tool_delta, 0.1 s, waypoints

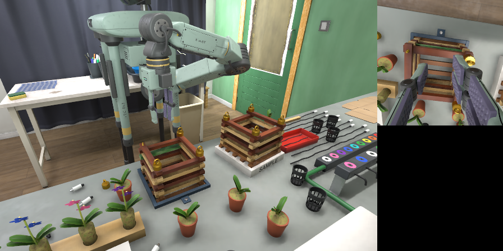R -87 268 589, -1 100 -1, 81 1 58, 36. Base. Camera 471, -1 46 89, 100 1 0

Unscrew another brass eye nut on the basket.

R494546511499501541500 B500500500
